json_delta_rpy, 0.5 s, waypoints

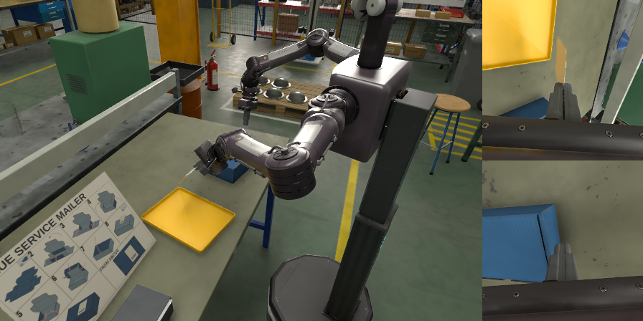R 590 -120 994, -6 20 -98, 5 -98 -21, 0. L 458 358 1064, 72 -2 -69, 69 12 72, 0. Base. Camera -204 1014 1742, 48 -66 -58, -80 -60 3

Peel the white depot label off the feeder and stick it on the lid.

{"right": {"position": {"x": -0.2, "y": -0.3, "z": -0.2}, "grip": 0.02}, "left": {"position": {"x": 35.6, "y": -183.7, "z": -0.5}, "rotation": {"roll": 0.0, "pitch": 0.2, "yaw": -2.7}, "grip": 0.03}}
